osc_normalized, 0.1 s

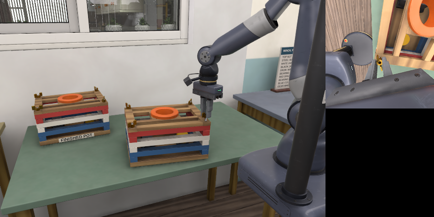R 335 201 197, 0 0 -100, 95 30 0, 17. Base. Camera -453 674 549, 88 -33 -34, -35 -94 0

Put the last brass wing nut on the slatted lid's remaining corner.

[-0.004, 0.002, -0.014, 0.000, 0.000, 0.000, 0.76, 0.000, 0.000, 0.000]
